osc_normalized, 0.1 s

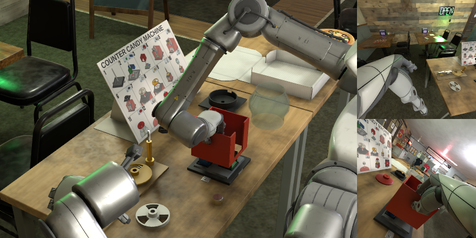R 545 -176 141, 4 -40 -91, 7 -91 41, 0, tips 17 42 134, 26 57 135, 6 56 136, -11 57 131. L 444 449 392, 8 -54 -84, -99 -14 0, 104, tips 9 10 133, 25 -112 135, 6 -113 135, -11 -113 131. Base. Camera -109 1046 1092, 45 -71 -54, -85 -53 0

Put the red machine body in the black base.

[-0.002, 0.004, -0.039, 0.000, 0.000, 0.000, 1.00, 0.000, 0.000, 0.000, 0.000, 0.000, 0.000, 0.000, 0.000, 0.000, 0.000, 0.000, 0.000, 0.000, 0.000, 0.000, 0.000, 0.000, 0.000, -1.00, 0.000, 0.000, 0.000, 0.000, 0.000, 0.000, 0.000, 0.000, 0.000, 0.000, 0.000, 0.000, 0.000, 0.000, 0.000]
